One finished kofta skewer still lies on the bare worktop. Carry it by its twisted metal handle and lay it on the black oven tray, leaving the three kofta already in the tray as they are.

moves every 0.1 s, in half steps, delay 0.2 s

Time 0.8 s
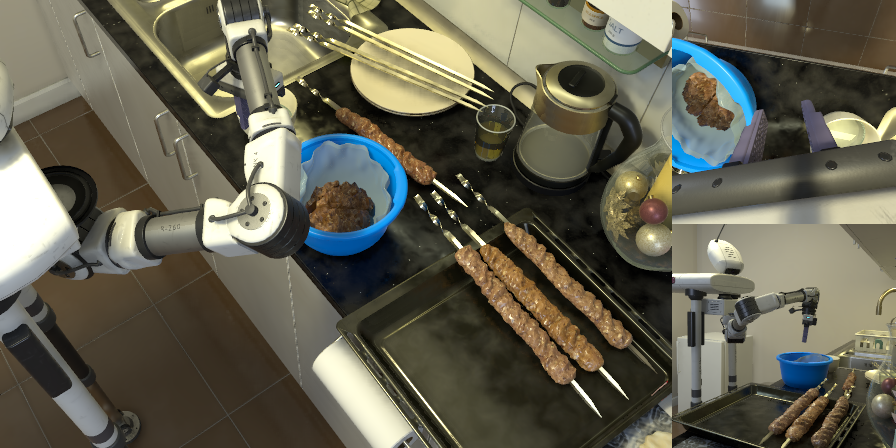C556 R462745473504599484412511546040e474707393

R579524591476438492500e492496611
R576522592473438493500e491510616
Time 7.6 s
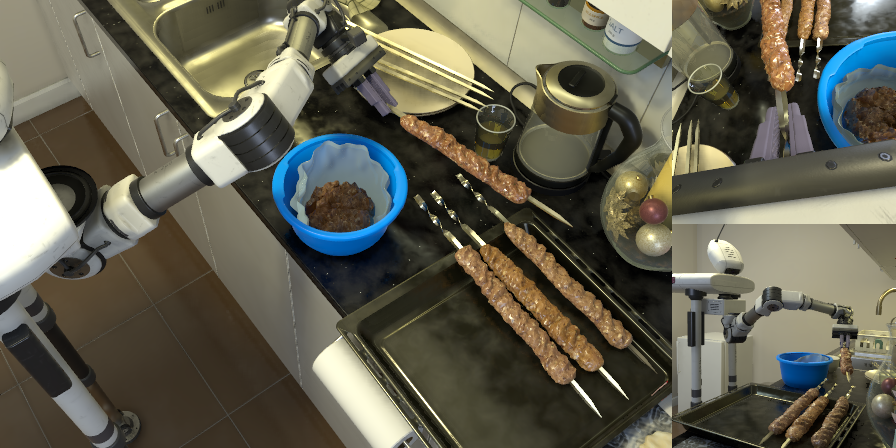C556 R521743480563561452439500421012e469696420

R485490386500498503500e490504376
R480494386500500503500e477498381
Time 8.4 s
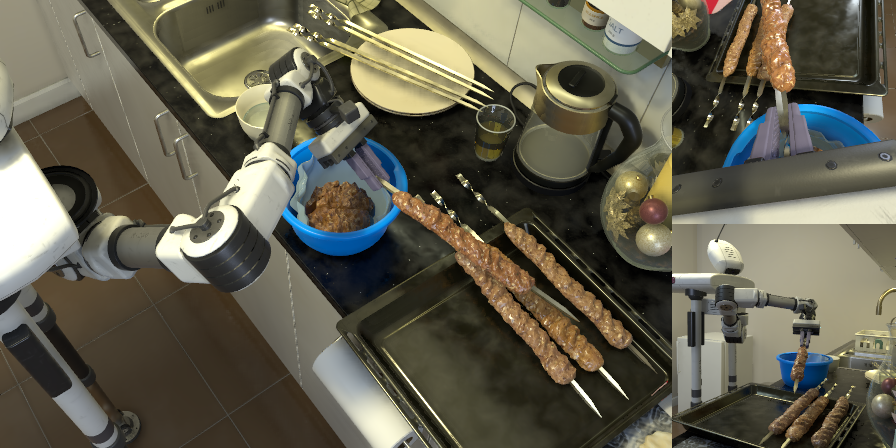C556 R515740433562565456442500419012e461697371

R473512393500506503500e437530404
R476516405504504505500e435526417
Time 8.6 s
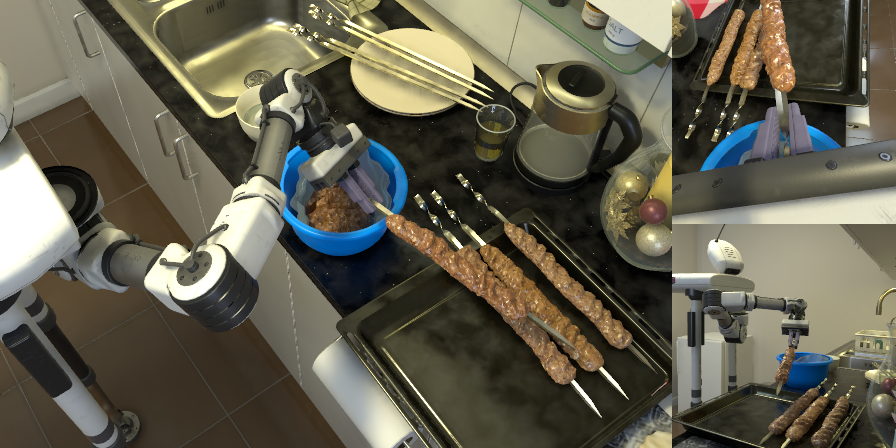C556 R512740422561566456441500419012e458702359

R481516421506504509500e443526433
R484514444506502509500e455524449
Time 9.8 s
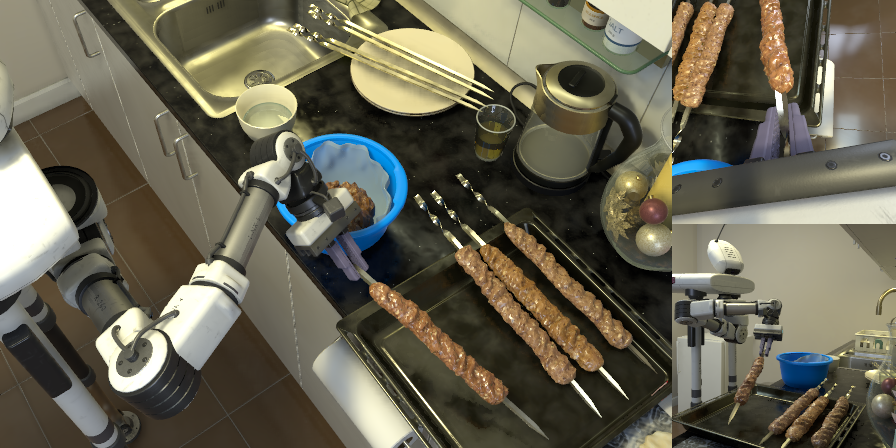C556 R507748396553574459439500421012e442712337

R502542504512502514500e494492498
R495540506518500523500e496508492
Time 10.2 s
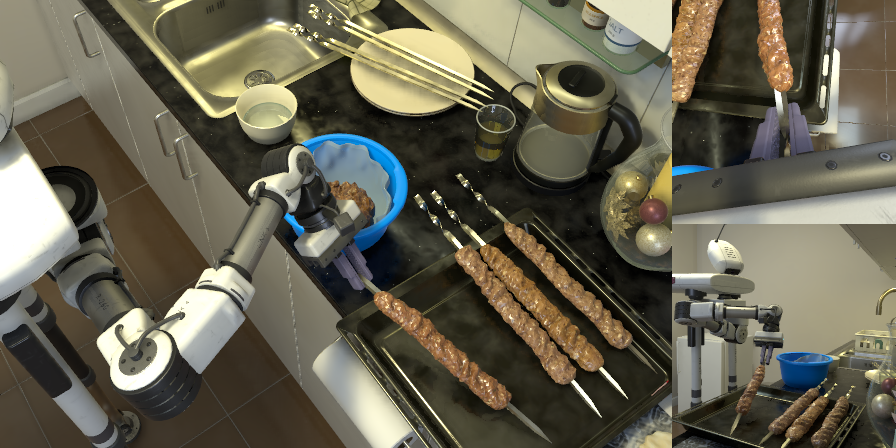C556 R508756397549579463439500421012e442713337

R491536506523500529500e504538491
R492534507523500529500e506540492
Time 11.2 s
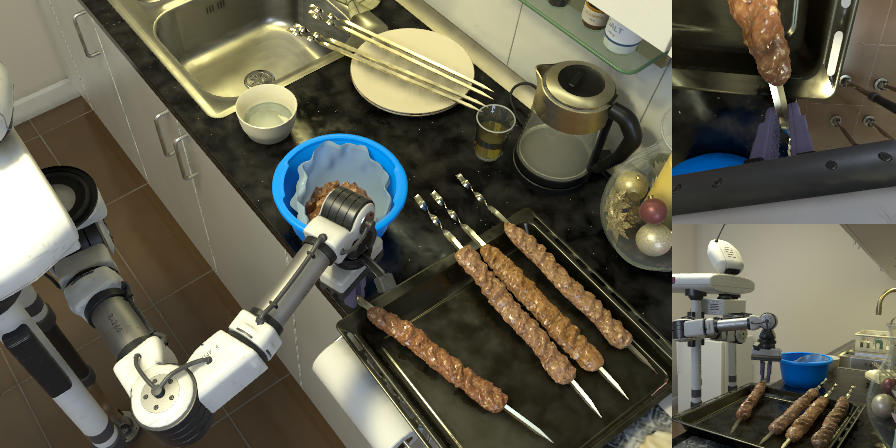C556 R505775400506600495439500421012e444730334

hold
hold
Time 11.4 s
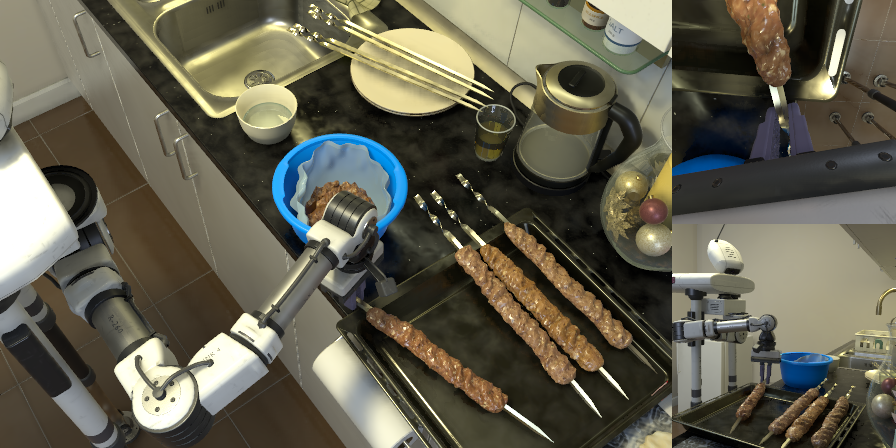C556 R505776400505600497439500421012e444732334

R500500500500500500500
hold
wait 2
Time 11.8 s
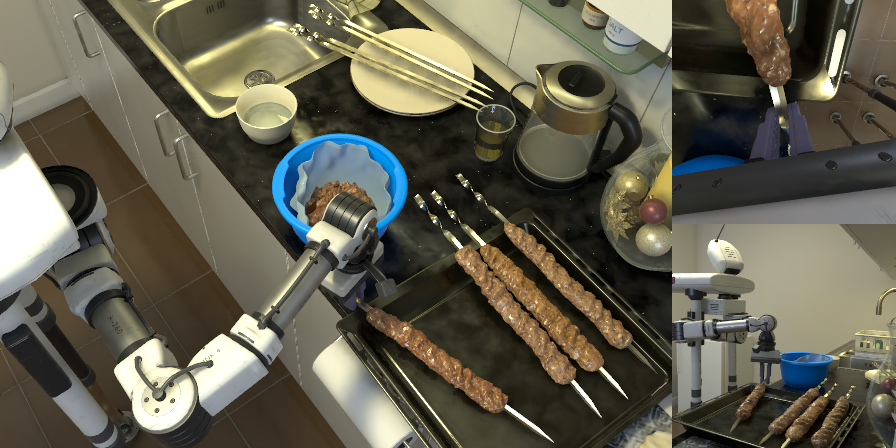C556 R505776399505600497439500421012e444732334

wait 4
R500500500500500500520
hold
hold
hold
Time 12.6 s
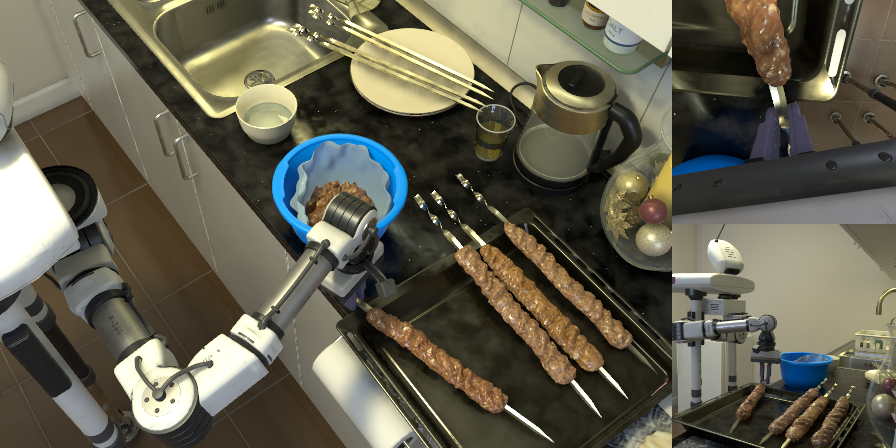C556 R505776399505600497439500421012e444732334

hold
hold
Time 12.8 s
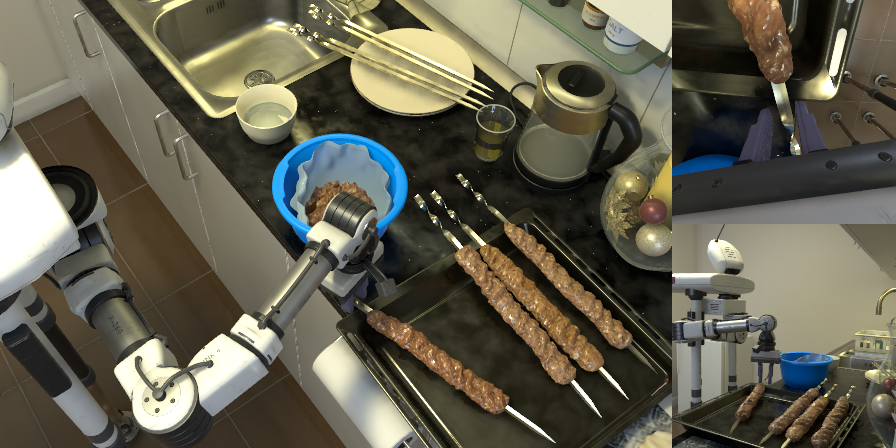C556 R505776400505600497439500421031e444732334

hold
hold
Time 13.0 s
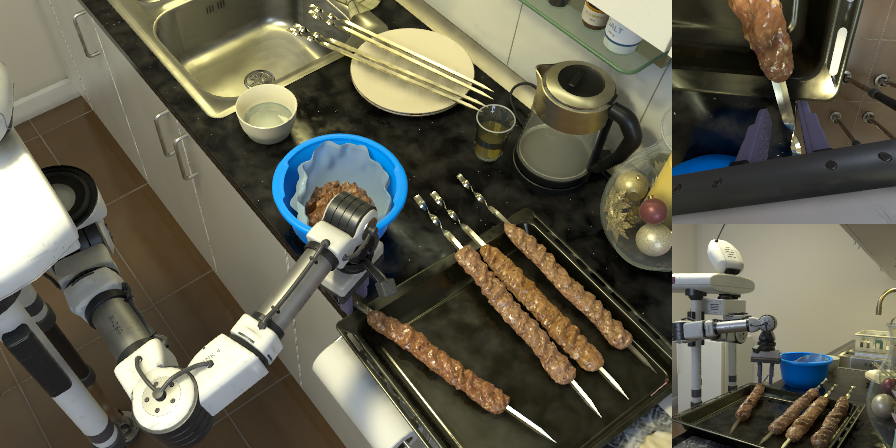C556 R505776400504600497439500421031e444732334

hold
R500492500
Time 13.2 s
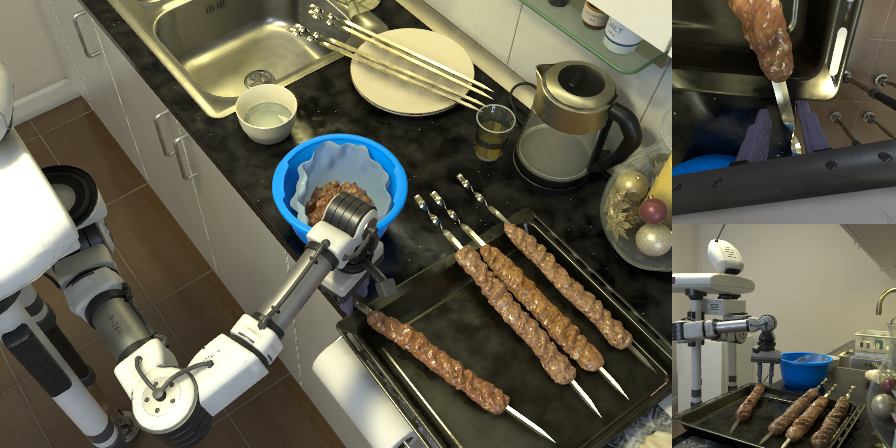C556 R505776400504600497439500421031e444732334

R500482500
R498462499e499470504
R496446499e491438506
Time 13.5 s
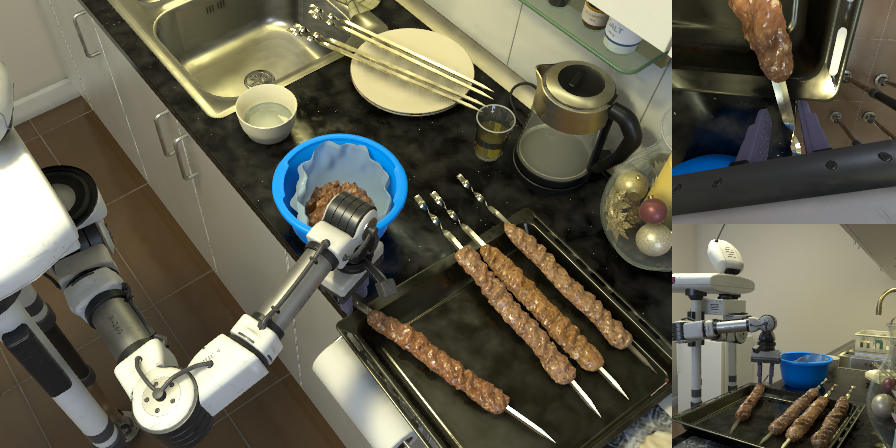C556 R505775400504600497439500421032e444732334

R487432500e485432504
R476430502e483446502
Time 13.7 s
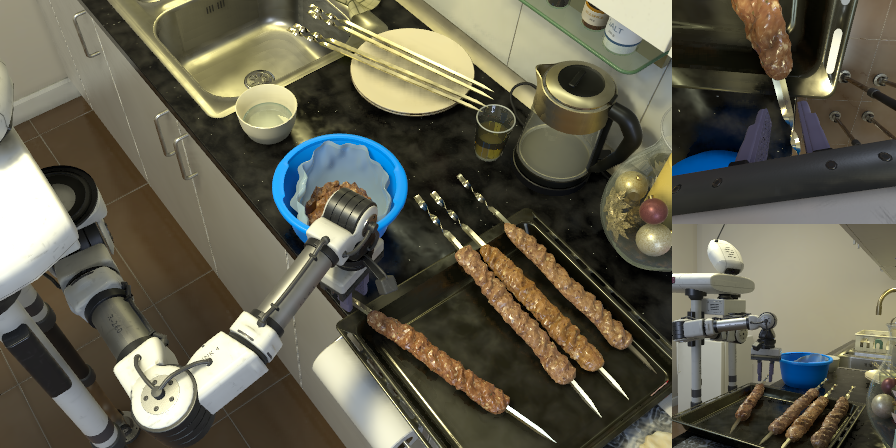C556 R505772400504600497439500421032e444730334

R469434502
R464444501
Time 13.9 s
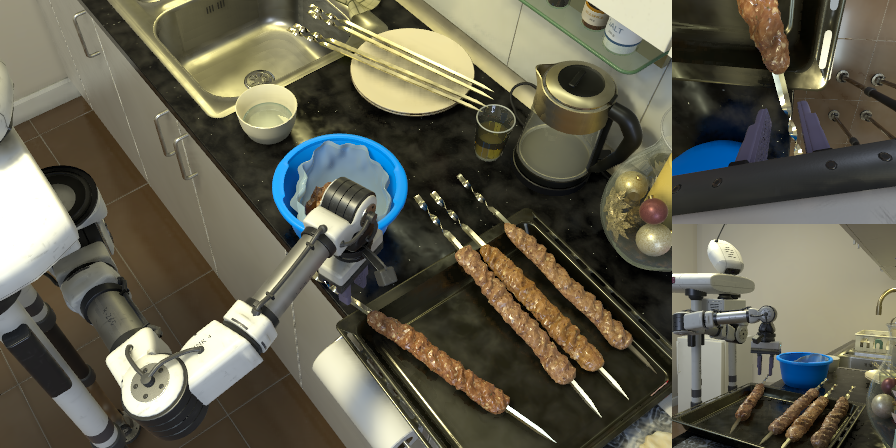C556 R503765400505600497439500420032e442722335

R469460502
R476474502
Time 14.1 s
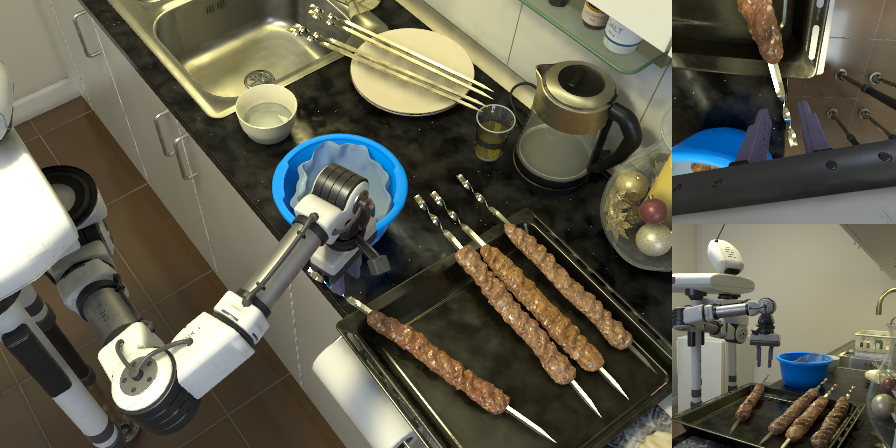C556 R500758400505600497439500420032e441718334

hold
R496496499
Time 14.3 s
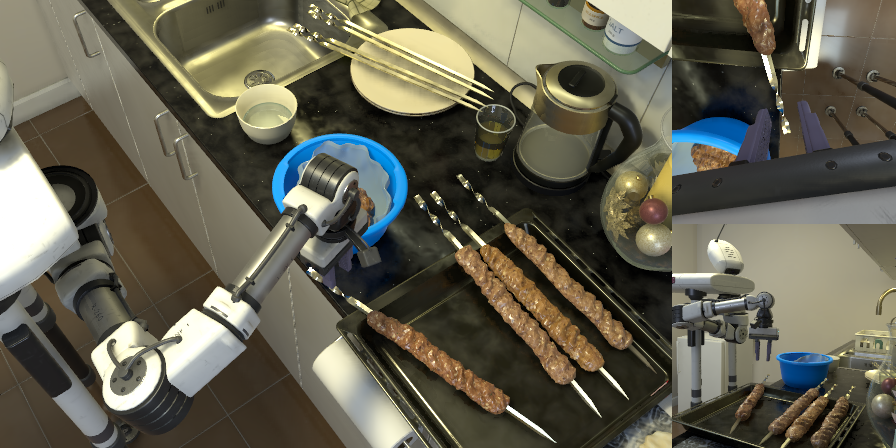C556 R497754400505600497440500420032e439717334

hold
hold
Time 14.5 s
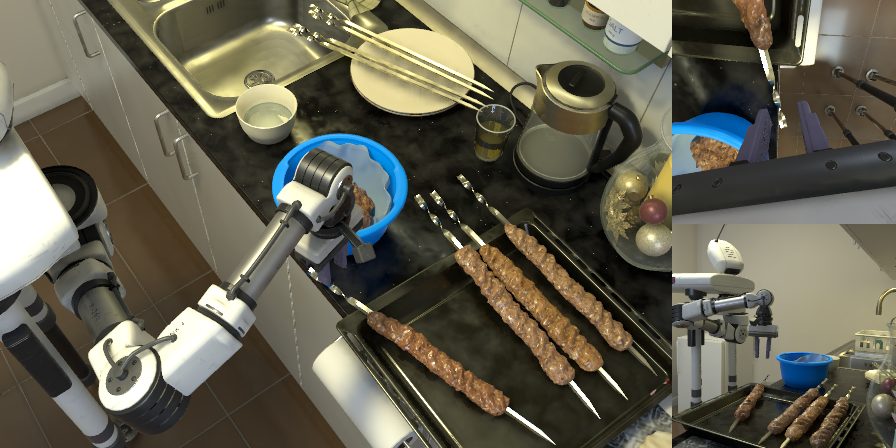C556 R495752400505600497439500420032e438716334

hold
hold
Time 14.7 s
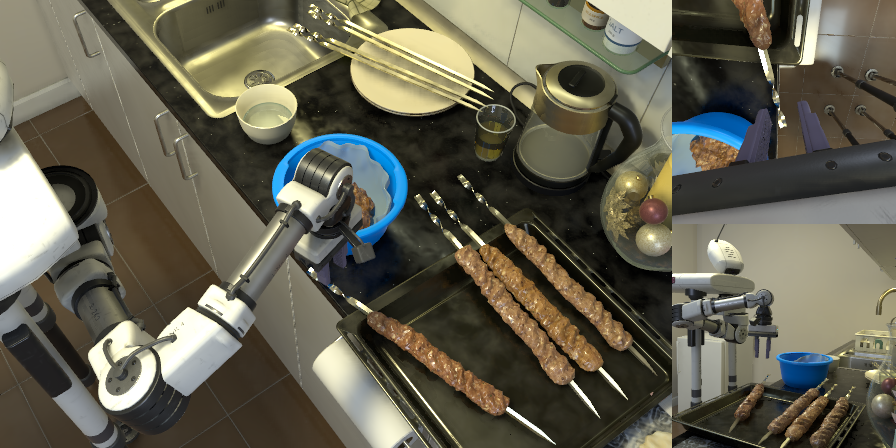C556 R495752400505600497439500420032e438716334

hold
hold
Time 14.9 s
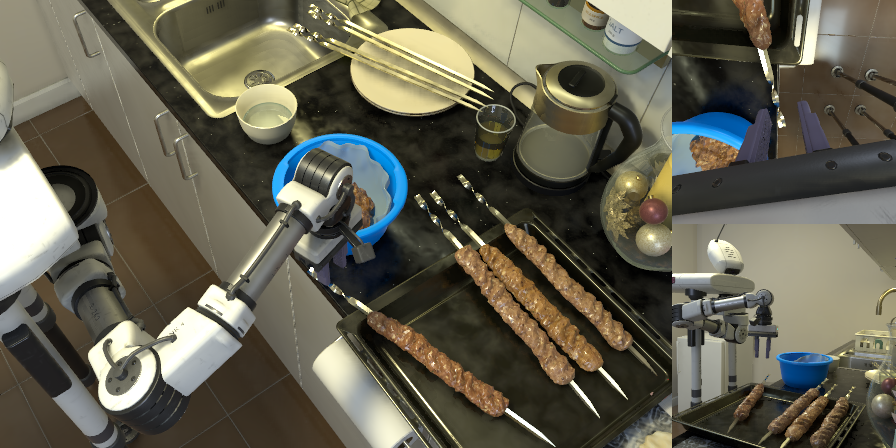C556 R495752400505600497439500420032e438716334

hold
hold
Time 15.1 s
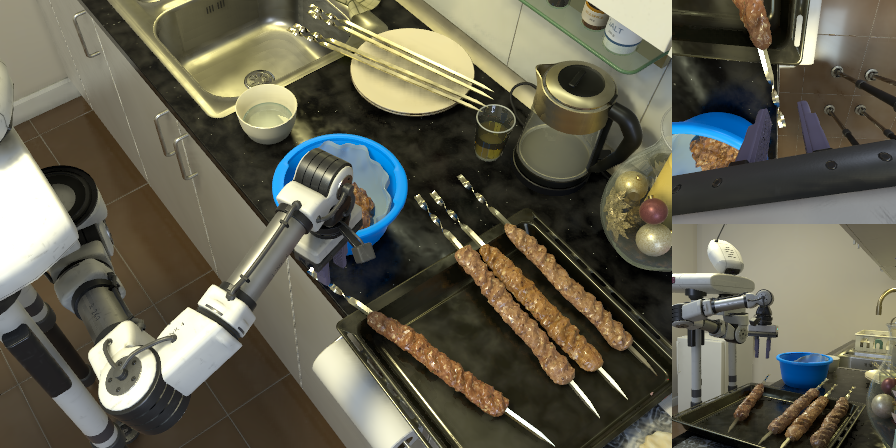C556 R495752400505600497439500420032e438716334

hold
hold
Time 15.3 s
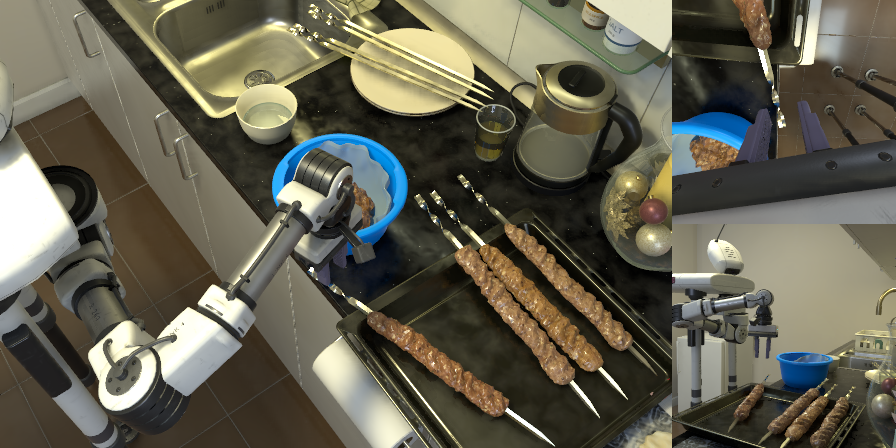C556 R495752400505600497439500420032e438716334

hold
hold
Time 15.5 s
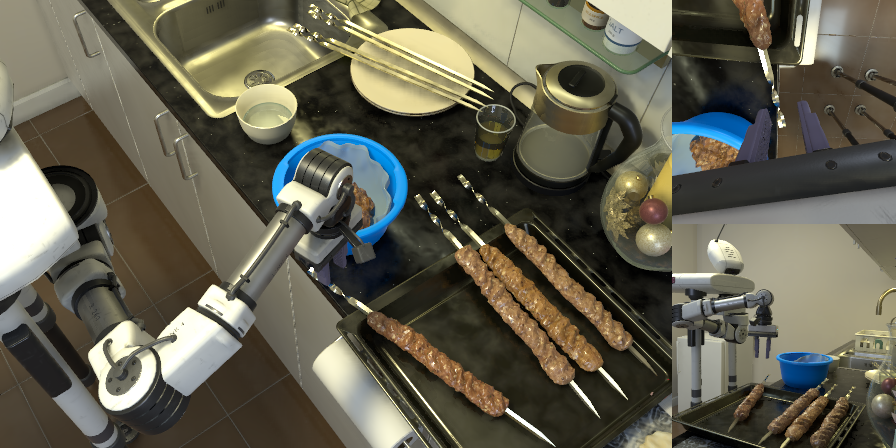C556 R495752400505600497439500420032e438716334

hold
hold
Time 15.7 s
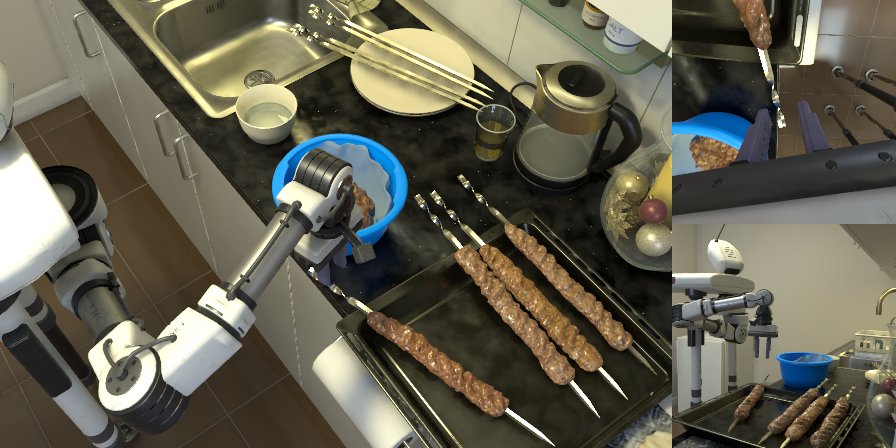C556 R495752400505600497439500420032e438716334

hold
hold
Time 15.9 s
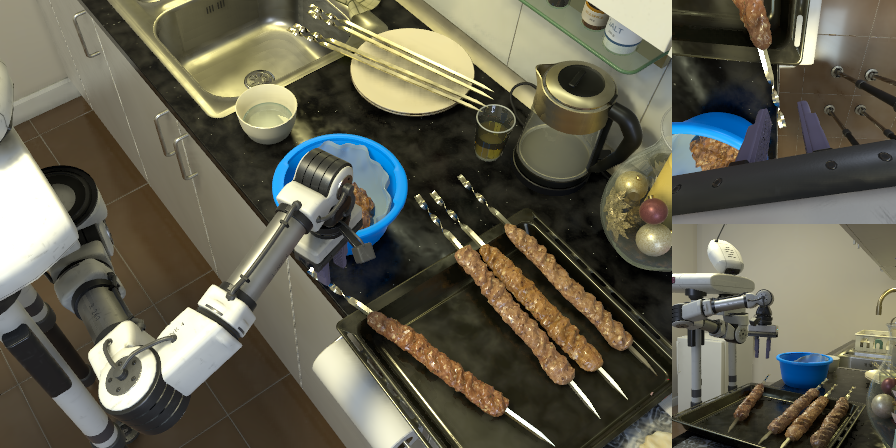C556 R495752400505600497439500420032e438716334

done
